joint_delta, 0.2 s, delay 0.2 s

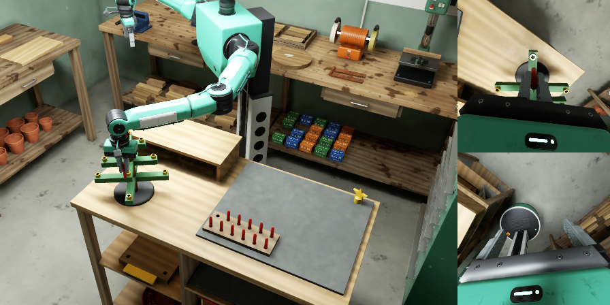R joints 109 62 -92 122 -74 98 -118, 462 -279 368, 0 0 -100, 0 -100 0, 110. L joints 94 53 -97 57 -86 88 67, 704 550 252, 1 0 -100, 89 -46 1, 11. Torso joints 753. Base. Camera 881 1820 1319, -33 -71 -62, -91 41 2

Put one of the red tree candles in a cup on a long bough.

L469500500500498469500489 B500500500
